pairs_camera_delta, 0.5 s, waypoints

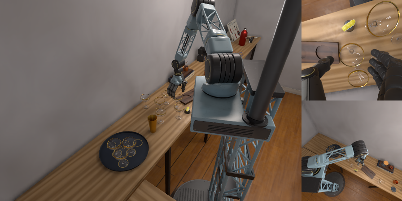R 235 -69 1657, 6 82 57, -81 38 -46, 108, tips 0 -66 176, 30 64 178, 0 64 178, -30 64 178. Camera 1072, -5 -81 -58

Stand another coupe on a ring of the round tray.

position x=+0 y=+27 z=+20 grip=-3 thumb thumb_x=+0 thumb_y=+2 thumb_z=+0 index index_x=+0 index_y=-3 index_z=+0 middle middle_x=+0 middle_y=-2 middle_z=+0 ring ring_x=+0 ring_y=-2 ring_z=+0
